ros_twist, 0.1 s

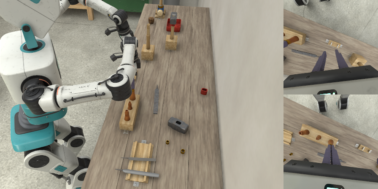R 480 -65 924, 0 0 -100, 26 97 0, 3. L 543 140 958, 18 0 -98, 1 100 0, 39. Base. Camera 175 -1013 1813, 26 68 -69, 93 -36 0

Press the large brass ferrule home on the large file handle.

right_twist: {linear: {x: 0.000, y: 0.000, z: -0.043}, angular: {x: 0.00, y: 0.00, z: 0.00}}
right_gripper: {position: 0.007}
left_twist: {linear: {x: 0.000, y: 0.000, z: 0.000}, angular: {x: 0.00, y: 0.00, z: 0.00}}
left_gripper: {position: 0.039}
cmd_vel: {linear: {x: 0.000, y: 0.000}, angular: {z: 0.00}}
